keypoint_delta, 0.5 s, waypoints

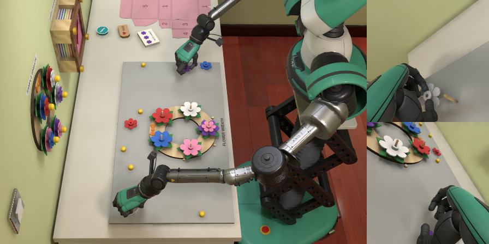R 51 1448 1476, -1 100 -1, -73 -1 -68, 16, tips 17 25 107, 17 68 108, 6 43 74, -10 41 66, -21 39 59. L -143 1447 823, 0 100 -1, 99 0 11, 8, tips 17 -29 106, 18 -61 107, 6 -43 71, -10 -41 63, -21 -39 57. Base. Camera 1491, 2 77 64, 100 -2 0

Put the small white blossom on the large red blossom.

R486516549500500501500500503t500501500i500500500m500500500r500500500l500500500 L509410560498500497506500503t500500501i500500500m500500500r500500500l500500500 B500500500
